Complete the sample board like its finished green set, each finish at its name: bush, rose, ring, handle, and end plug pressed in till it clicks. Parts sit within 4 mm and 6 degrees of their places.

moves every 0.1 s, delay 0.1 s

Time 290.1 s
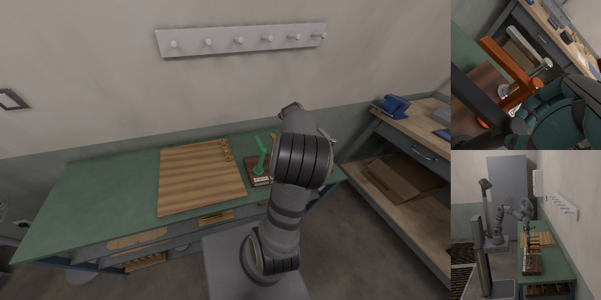C548 R586617370502600501598497517018t512522604i517553605m503553605e533547292

R500497500t501512497i500492498
Rt502514496i500491497m501495498
Rt502516495i500489496
hold
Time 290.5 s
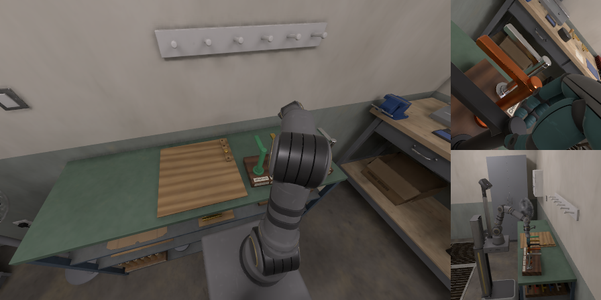C548 R586617370502600500599498515018t512522604i518554605m504553606e533548293

Rm500494497
hold
Rt501508498i499495499m500497499
R500499499t500501500i499500500m501500500
R500500499t500499500i500501500m500501500
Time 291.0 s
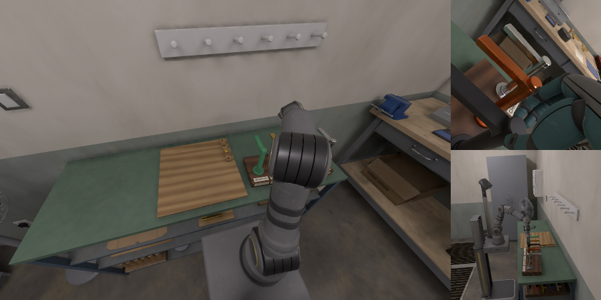C548 R586617370502600500599498515018t513522604i519554605m504553606e533548293

R500501499t500499500i500501500m500502500
Rt500498500i500502500m500502500
R500500500t500498500i500503500m500503500
R500497500t500492500i500509500m500510500
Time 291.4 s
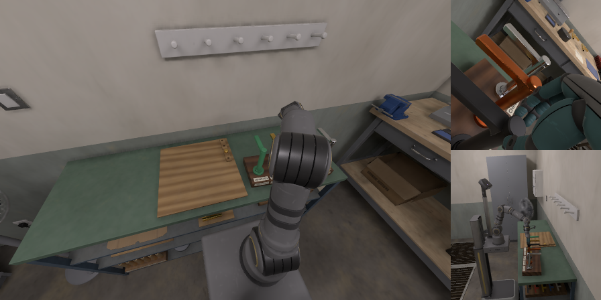C548 R586617370502600500599498515023t513520605i518556606m504555606e533548293

R500492500t500491500i500510500m500512500
R499484501t500494500m500509499
R496475502
R487474506500498500500
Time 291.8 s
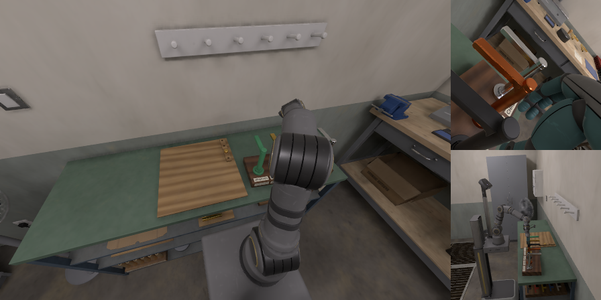C548 R586613370502600500599498515041t513512605i518566606m504566606e533547292

R474481511500495500500
R459490516500491501500
R448496520500489501500
R441500523500488501500
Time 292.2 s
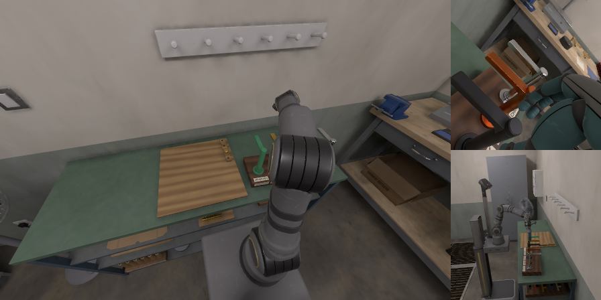C548 R577607373502600501598498521042t512512605i518567606m504567605e532547290

R439502524500488500500
R438503524500487500500
R438502525500487500500
R441502528499487501500
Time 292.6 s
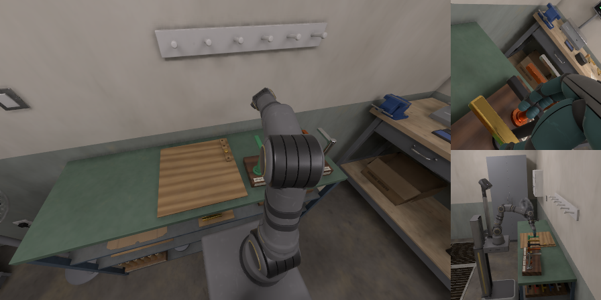C547 R557612379502600501594498535042t512512605i518567606m504567605e529551289

R445502534499487501500
R449510534500487501500
R453523528500487501500
R455535520500487501500
